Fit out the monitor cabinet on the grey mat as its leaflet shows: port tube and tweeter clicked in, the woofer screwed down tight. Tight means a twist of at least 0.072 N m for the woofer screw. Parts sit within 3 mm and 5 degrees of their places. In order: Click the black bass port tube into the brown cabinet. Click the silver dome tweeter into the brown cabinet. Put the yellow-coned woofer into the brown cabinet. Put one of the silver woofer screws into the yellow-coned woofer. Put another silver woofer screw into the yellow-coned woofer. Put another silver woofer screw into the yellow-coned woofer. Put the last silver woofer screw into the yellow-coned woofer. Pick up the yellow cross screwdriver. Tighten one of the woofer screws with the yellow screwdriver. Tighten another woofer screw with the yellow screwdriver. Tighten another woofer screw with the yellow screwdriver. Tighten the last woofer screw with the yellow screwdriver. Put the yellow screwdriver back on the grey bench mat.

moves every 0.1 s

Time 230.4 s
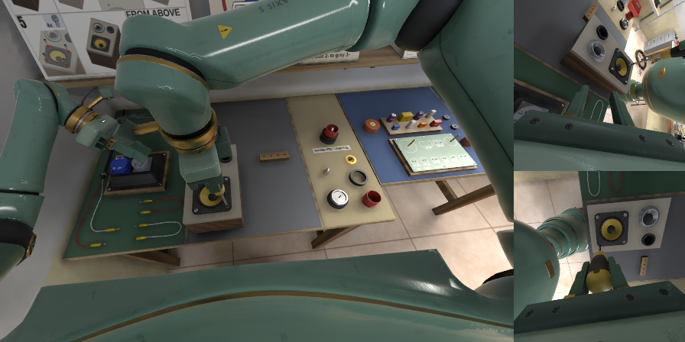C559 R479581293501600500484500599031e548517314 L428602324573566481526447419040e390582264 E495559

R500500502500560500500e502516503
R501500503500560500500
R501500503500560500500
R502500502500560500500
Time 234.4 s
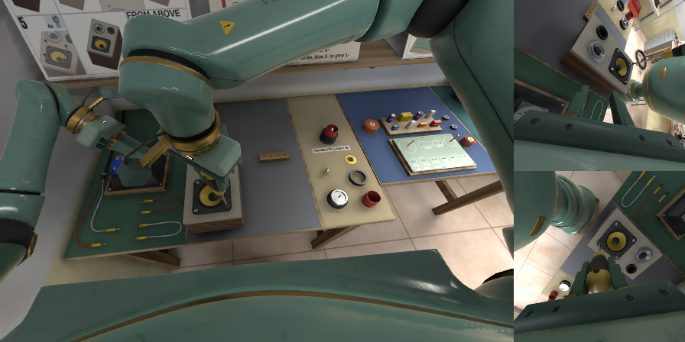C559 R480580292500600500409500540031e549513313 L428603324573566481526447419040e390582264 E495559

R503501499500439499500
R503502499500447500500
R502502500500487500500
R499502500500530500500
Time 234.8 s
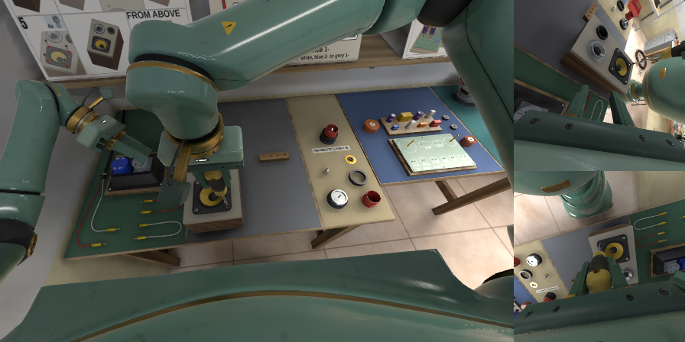C559 R481581292500600500400500491031e549510313 L428602324573566481526447419040e390582264 E495559

R497501500500552500500
R497501500500556500500e497511502
R498500501500557500500
R498500502500557500500
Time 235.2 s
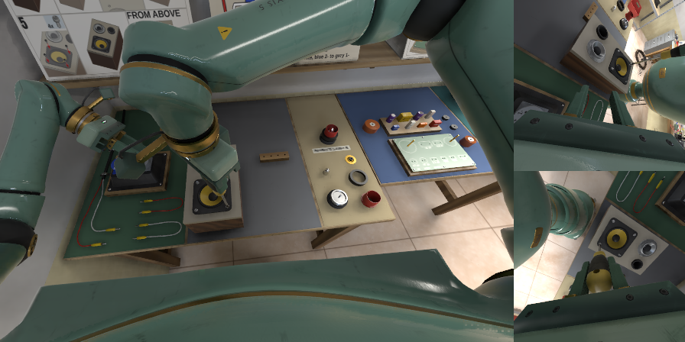C559 R480581293500600500431500572031e548514314 L428603324573566481526447419040e390582264 E495559

R498500503500557500500e500513503
R499500502500557500500
R500500502500556500500
R500500503500556500500
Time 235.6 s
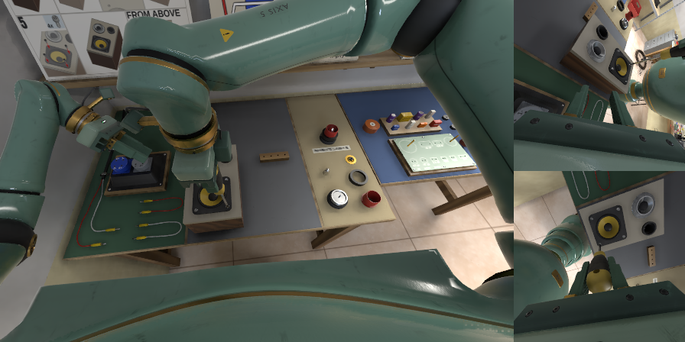C559 R479581294500600500506500600031e548519315 L428602324573566481526447419040e390582264 E495559

R501500503500556500500
R501500502500557500500e501515502
R502500502501557500500
R502500501500557500500
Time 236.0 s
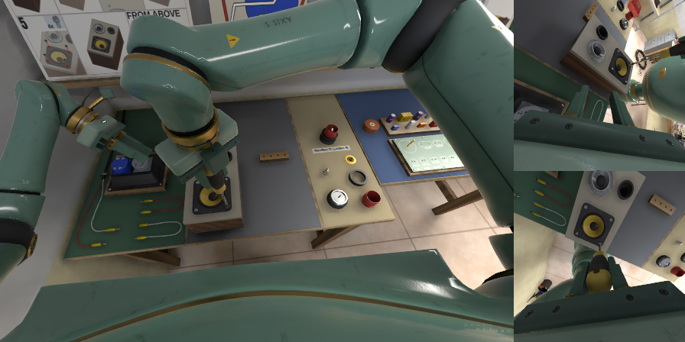C559 R479581295500600500571500571031e549525316 L428603324573566481526447419040e390582264 E495559

R503500501500556500500
R503500501500556500500e501518501
R503500500500556500500
R503500500500557500500
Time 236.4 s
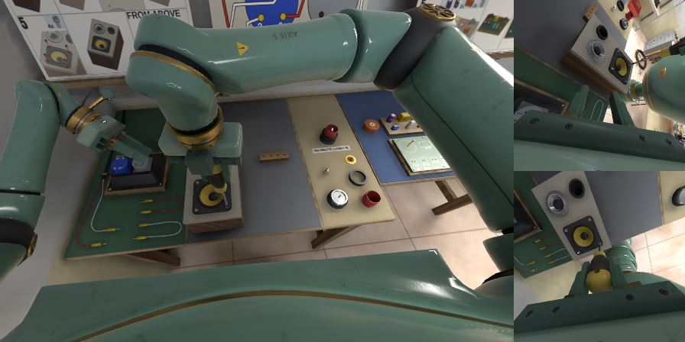C559 R481581295500600500599500486031e550531316 L428603324573566481526447419040e390582264 E495559

R503500499500557500500
R503500498500556500500
R502500498500556500500
R502500497500556500500
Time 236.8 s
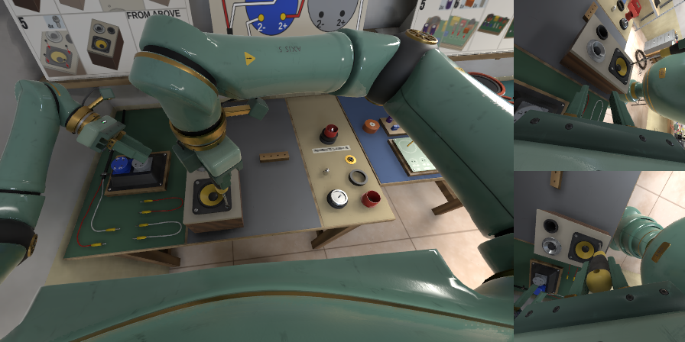C559 R482581295500600500565500424031e550538316 L428603324573566481526447419040e390582264 E495559

R501500497500557500500e496522497
R501500497501553501500
R500500498500533501500
R500500500500513501500
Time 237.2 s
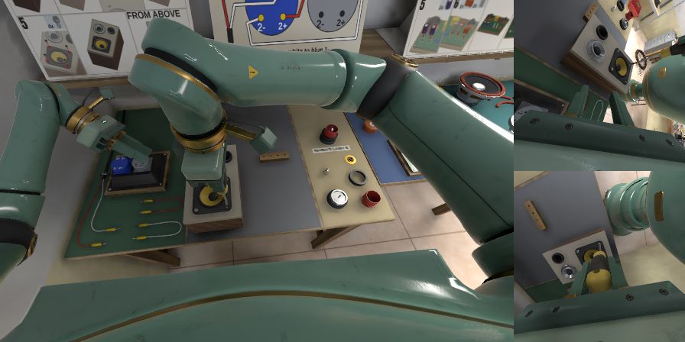C559 R482581294500600500499500400031e549545315 L428603324573566481526447419040e390582264 E495559

hold
hold
R500498499
R500496500501495500500
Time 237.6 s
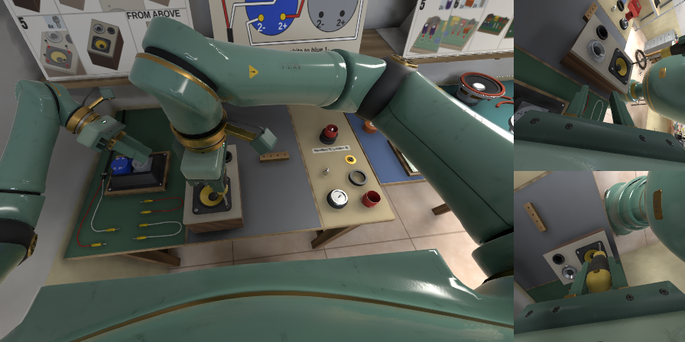C559 R482581294500600500499500400031e549545315 L428603324573566481526447419040e390582264 E495559

R499496501500475500500
R499498502500452500500
R499499502500441501500
R499499502500439500500
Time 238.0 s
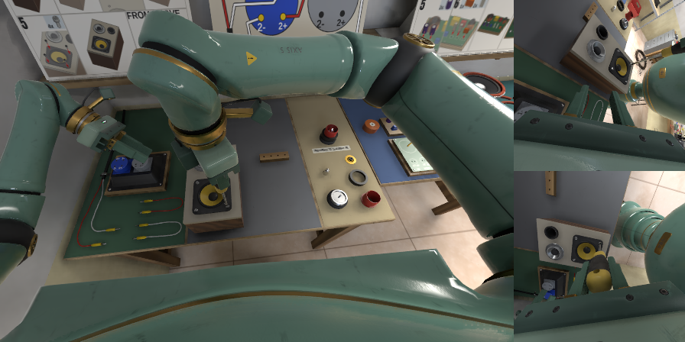C559 R482580295500600500554500416031e550539316 L428603324573566481526447419040e390582264 E495559

R498499502500439500500
R497499501500439500500
R497499500500440500500e499486500
R497499500500439500500
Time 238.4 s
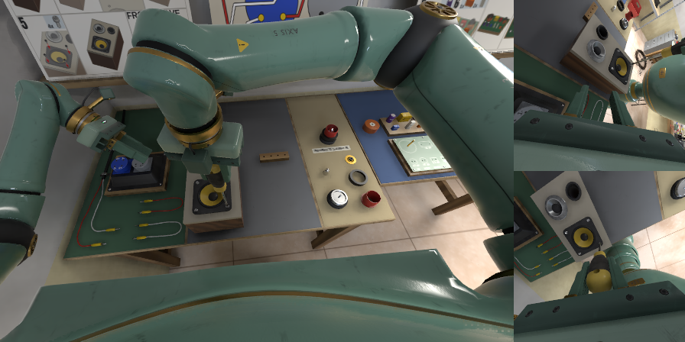C559 R481580295500600500599500489031e550531316 L428603324573566481526447419040e390582264 E495559

R497499499500439500500
R497499498500439500500
R498499497500439500500
R498499497499439500500
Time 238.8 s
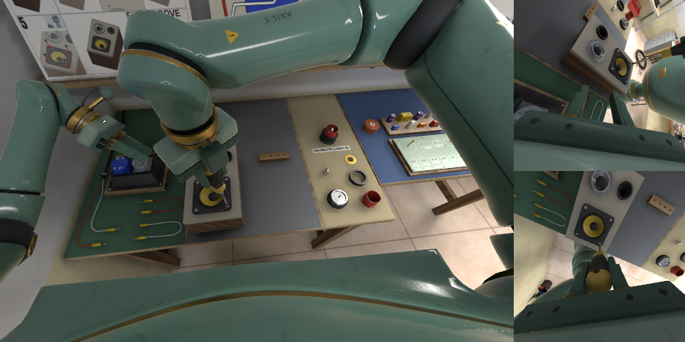C559 R479580295500600500563500578031e549524315 L428603324573566481526447419040e390582264 E495559

R499499496499439500500
R500500496500439500500e498490498
R501499496500439501500
R501499496500439500500
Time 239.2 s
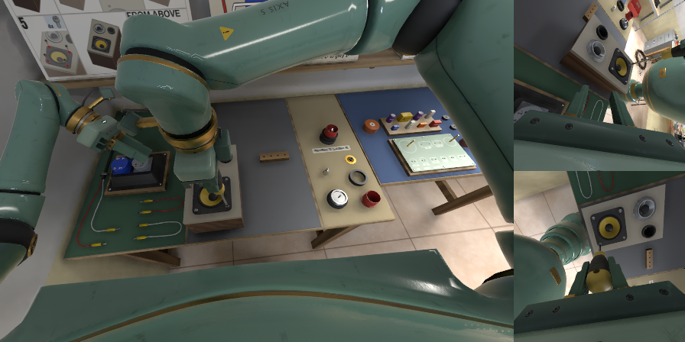C559 R479581293500600500479500598031e548519315 L428603324573566481526447419040e390582264 E495559

R502499497500439500500
R502500497500439500500
R503499497500439500500
R504499498500439499500
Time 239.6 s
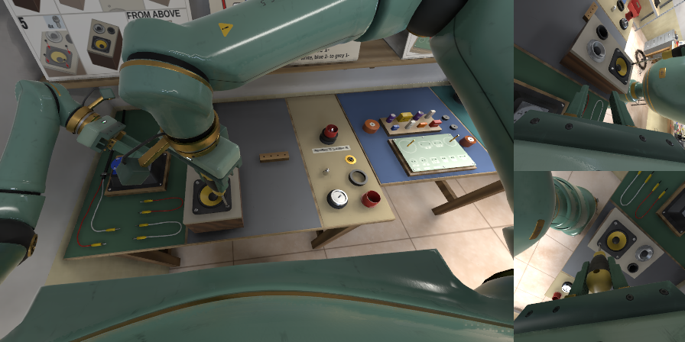C559 R480581292500600500410500545031e548513313 L428603324573566481526447419040e390582264 E495559

R504500499500439499500
R503502499500447500500e501497499
R501503500500486500500
R499502500500529500500
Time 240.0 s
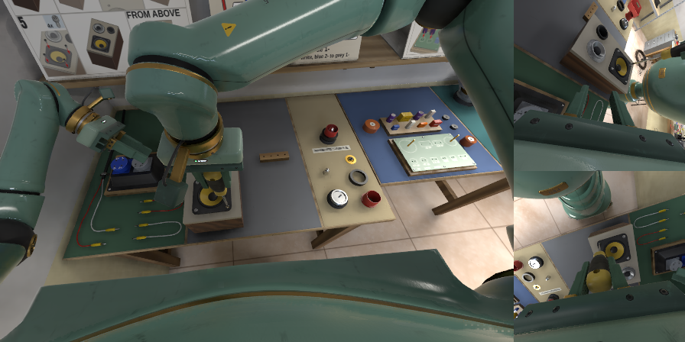C559 R481581292500600500400500502031e549511313 L428602324573566481526447419040e390582264 E495559

R497501500500552500500
R497501501500557500500
R497501502500557500500
R498501502500556500500e499514503
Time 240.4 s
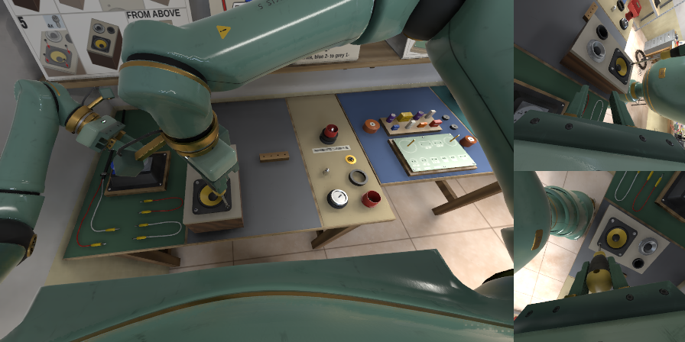C559 R479581293501600500433501574031e548514314 L428602324573566481526447419040e390582264 E495559

R499501502500557500500
R499501502500557500500
R500501503500557500500
R500501503500557500500
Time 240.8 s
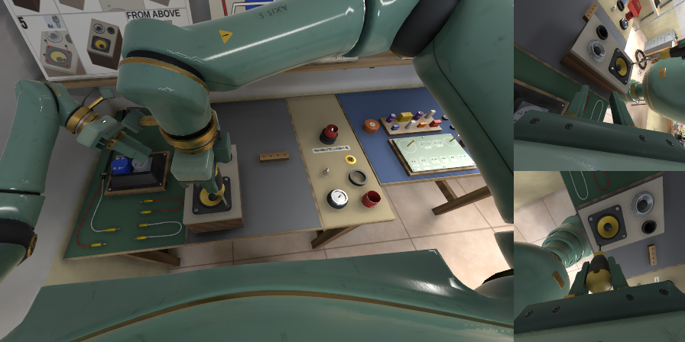C559 R479581294500600500509500600031e548519315 L428603324573566481526447419040e390582264 E495559

R501501503500557500500
R502501503500557500500e504518503
R502501502500557500500
R502501502500557500500
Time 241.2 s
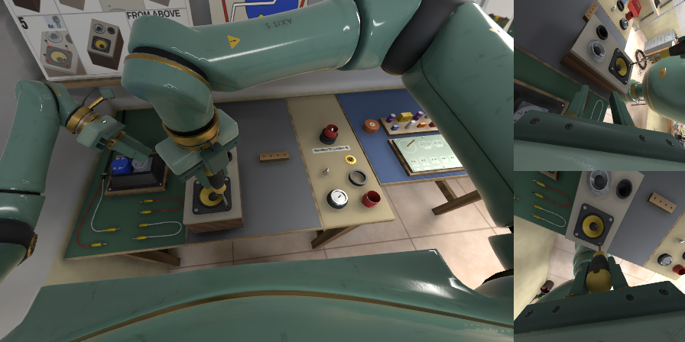C559 R479581295500600500579500561031e549525316 L428603324573566481526447419040e390582264 E495559

R503501501500556500500
R503501501500556500500
R503501500500556500500
R503501500500557500500
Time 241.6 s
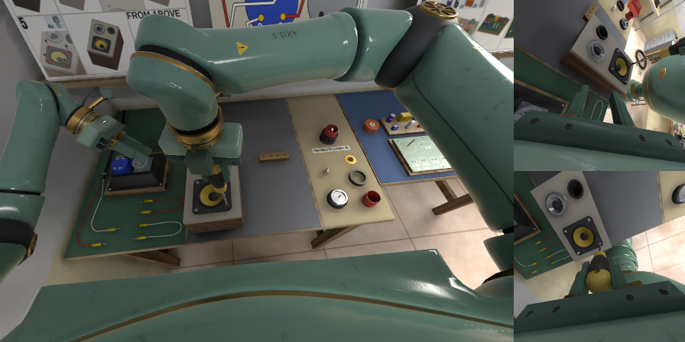C559 R481581296500600500599500484031e550531316 L428603324573566481526447419040e390582264 E495559

R503501499500557500500e501521500
R503501498500557500500
R502501498500556501500
R502501497500556501500
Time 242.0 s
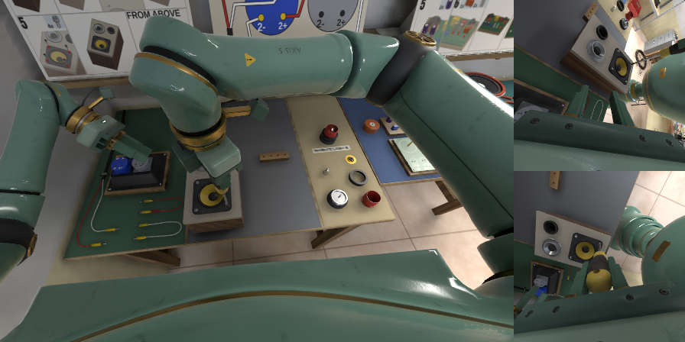C559 R482581295500600500555500416031e550538316 L428602324573566481526447419040e390582264 E495559

R501501497500556501500
R500501497500553500500
R500501498500534500500
R500501499500513501500
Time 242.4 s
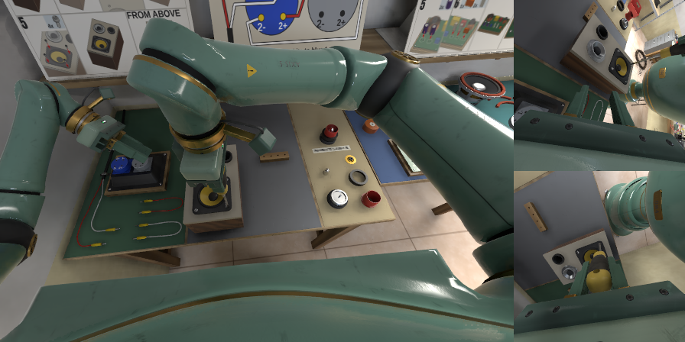C559 R482581294501600500497500400031e549544315 L428602324573566481526447419040e390582264 E495559

hold
R500501500
hold
R500498500
R500496500500496500500
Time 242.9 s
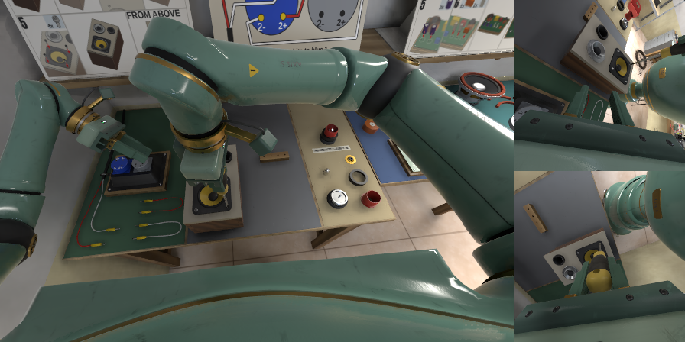C559 R482581294500600500497500400031e549544315 L428603324573566481526447419040e390582264 E495559

R499496501500475500500
R499498502500452500500e502487502
R499499503500441501500
R498499503500439501500
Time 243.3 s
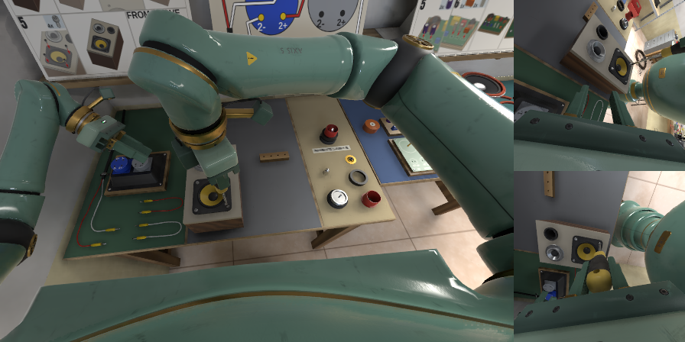C559 R482580295500600500561500421031e550539316 L428602324573566481526447419040e390582264 E495559

R498499502500439500500
R497499501500439500500
R497499500500439500500
R497499500500439501500
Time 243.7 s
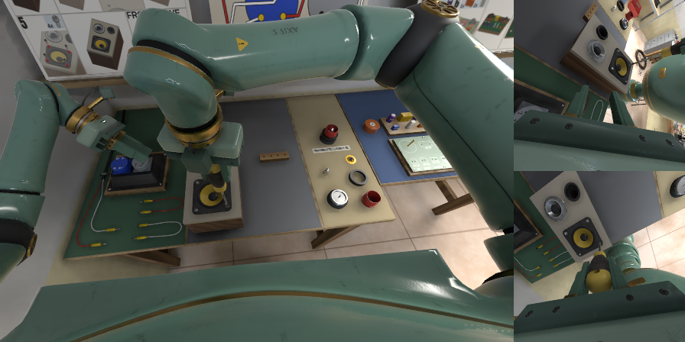C559 R481580296500600500599500487031e550530316 L428602324573566481526447419040e390582264 E495559

R497499499500439501500e498486499
R497499498500439500500
R498499497500439500500
R498499497500439500500
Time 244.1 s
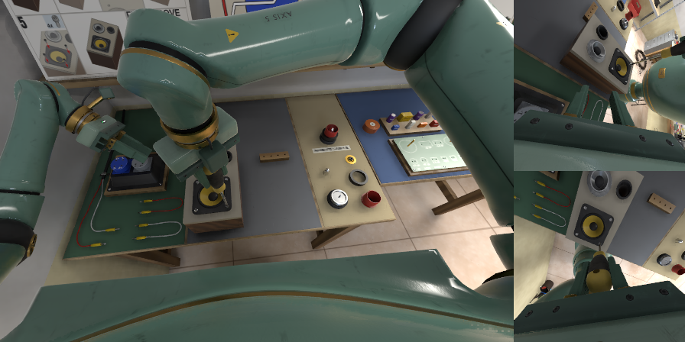C559 R479580295500600500565500576031e549524315 L428602324573566481526447419040e390582264 E495559

R499499496500439500500
R499499496500439500500
R500499496500439500500e499490498
R501499496500439500500
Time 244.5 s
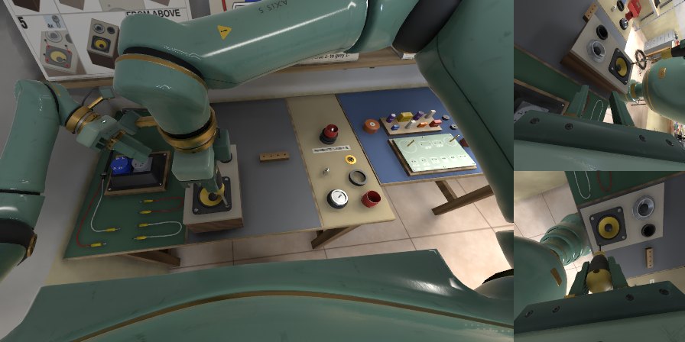C559 R479581293500600500481500598031e548518314 L428602324573566481526447419040e390582264 E495559

R502499496500439500500
R503500497499439500500
R503500497499439500500
R504499498500439500500
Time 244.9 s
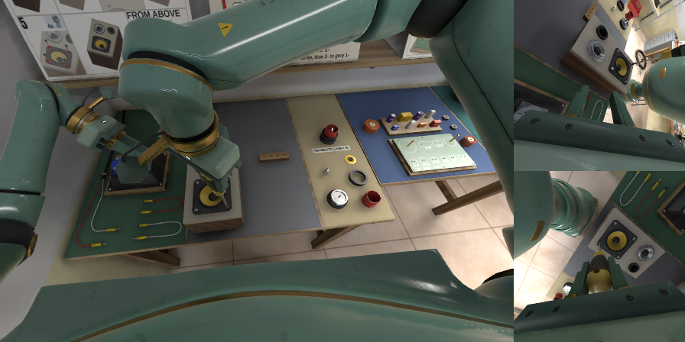C559 R480581292500600500411500546031e548513313 L428603324573566481526447419040e390582264 E495559

R504500499500439500500
R503502499500447499500
R501503499500488499500e500502501
R498502499500533500500
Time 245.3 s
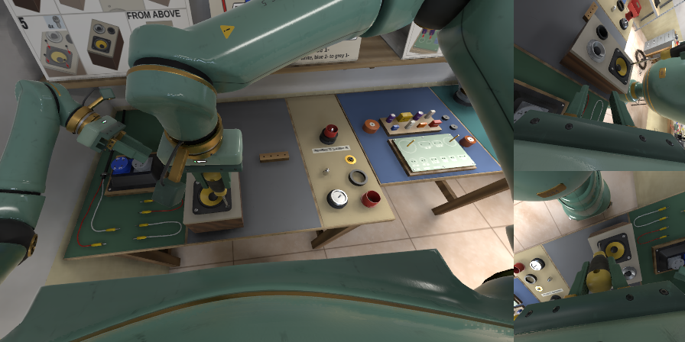C559 R481582292500600500400500506031e549511313 L428603324573566481526447419040e391582264 E495559

R497501500500556500500
R497501501500561500500
R497501502500562500500
R498501503500561500500e499514503
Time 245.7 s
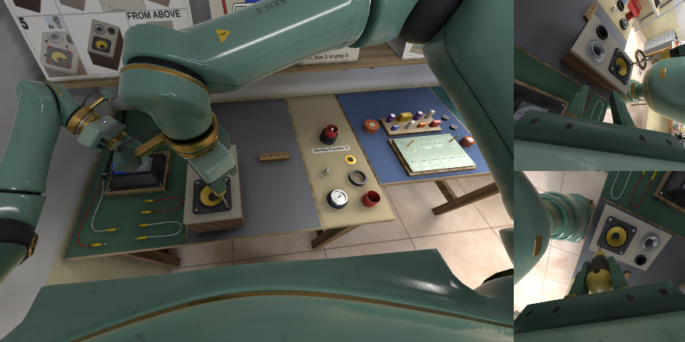C559 R479582293501600500441501581031e547515314 L428603324573566481526447419040e391582264 E495559

R499501503500561500500
R500501503500562501500
R500501503500562500500
R501501503500562500500e502518503
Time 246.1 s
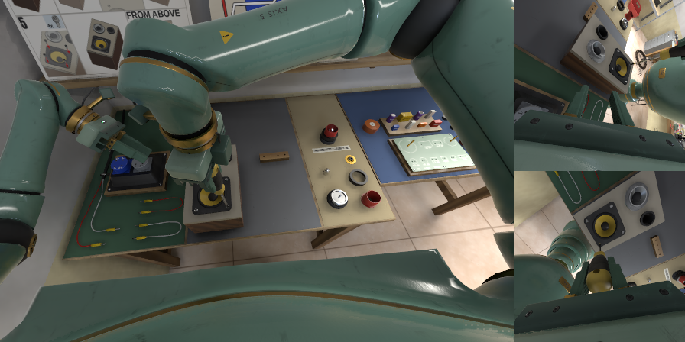C559 R479581294501600500526500597031e548520315 L428602324573566481526447419040e390582264 E495559

R501501503500561500500
R502501503500561500500
R503501502500562500500
R503501502500562501500
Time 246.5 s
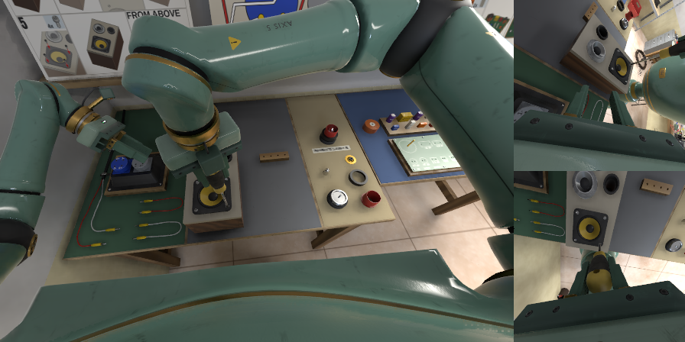C559 R480582295500600500591500540031e549526316 L428603324573566481526447419040e390582264 E495559

R504501501500562500500
R504501500500561500500e503521501
R503501499500561500500e501523500
R503501499500561500500
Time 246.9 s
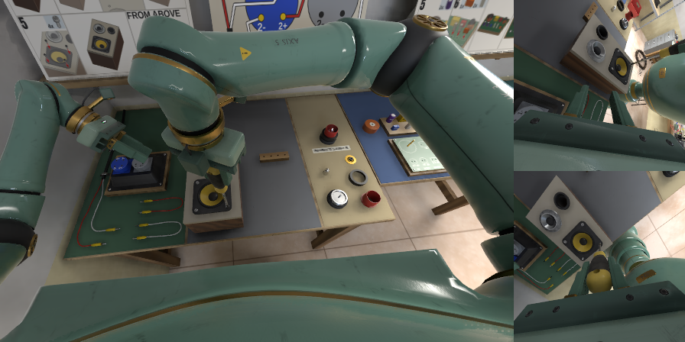C559 R481582295500600500589500454031e550534316 L428603324573566481526447419040e390582264 E495559

R503501498500561501500
R503501497500561501500
R501501497500561501500
R500501497500557500500
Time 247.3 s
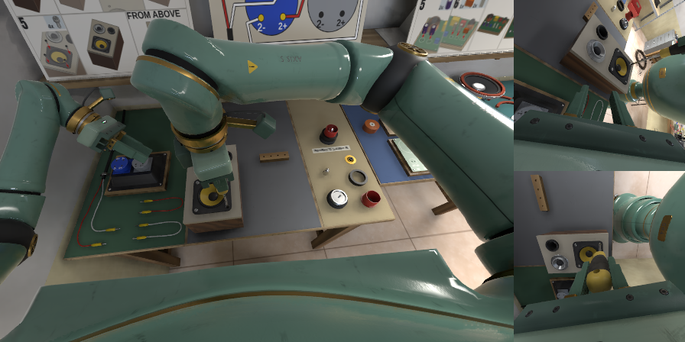C559 R482582295500600500531500405031e550542316 L428603324573566481526447419040e390582264 E495559

R500501498500537500500
R500501499500514501500
hold
hold
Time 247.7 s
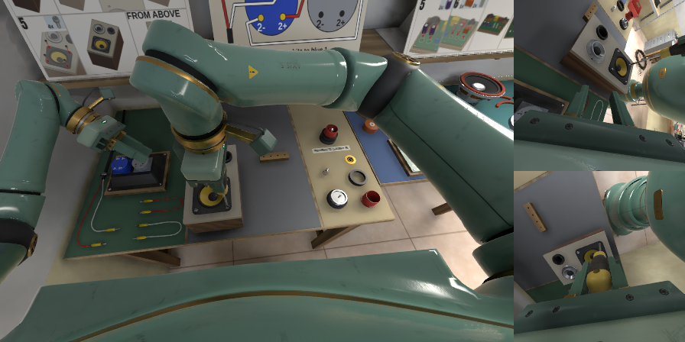C559 R482582294500600500498500400031e549544315 L428603324573566481526447419040e390582264 E495559

R500498500
R500495500500495500500
R499495501500475500500
R499498502500452500500e503487502
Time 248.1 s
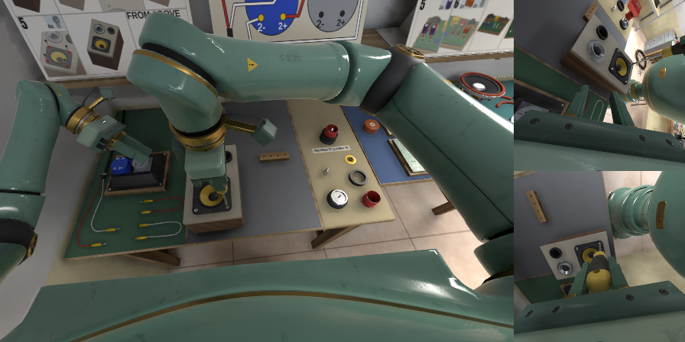C559 R482580294500600500523500403031e549542315 L428603324573566481526447419040e390582264 E495559

R499499503500441501500
R498499503500440501500
R498499502500439500500
R497499501500439500500
